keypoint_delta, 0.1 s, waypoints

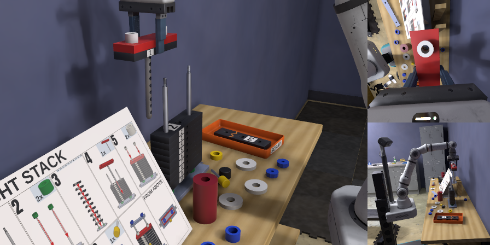R -79 187 873, -1 100 -2, -89 0 45, 50. Camera 1378, 0 39 92, 100 0 0

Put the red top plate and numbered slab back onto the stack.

R553501530494501511511501502
